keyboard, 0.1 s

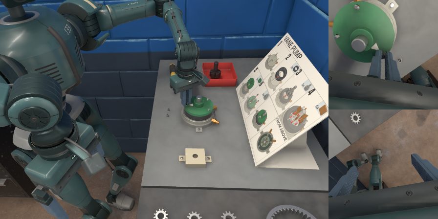R -180 391 235, 0 100 0, -37 0 -93, 110. L 53 557 679, 0 100 -1, -89 0 -46, 9. Base. Camera 636, -4 66 75, 100 6 0

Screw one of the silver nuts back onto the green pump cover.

L> z15
